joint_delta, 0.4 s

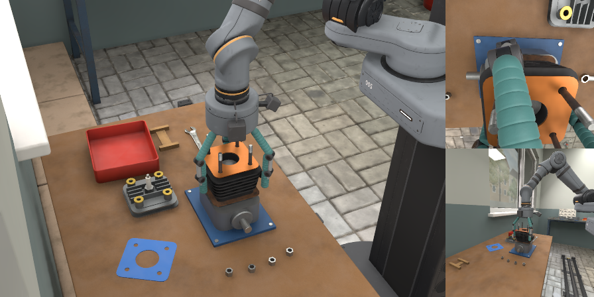R joints 49 -71 39 105 -11 43 -33, 505 24 95, -1 0 -100, 71 -71 0, 128. Torso joints 777. Base. Camera 863 844 852, -30 -74 -61, -92 38 0

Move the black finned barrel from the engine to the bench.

R500500504500502495502460
